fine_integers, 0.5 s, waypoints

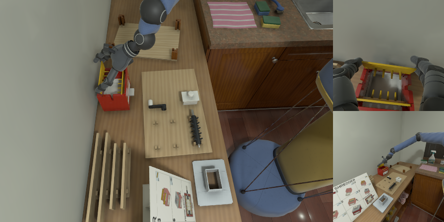R 1002 -334 186, 76 -3 -65, 1 -100 6, 133, tips 0 -80 176, 15 68 180, -15 84 177. Base. Camera 802 262 843, -8 -50 -86, -99 12 2
100212,-33426,18565,28036,575,12946,13338,0,-8000,17635,1517,6789,18007,-1517,8387,17679,0,0,0

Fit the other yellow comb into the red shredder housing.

100236,-33314,17359,28043,575,12966,11871,0,-7164,17789,1517,7104,17984,-1517,6876,18042,3,8,3
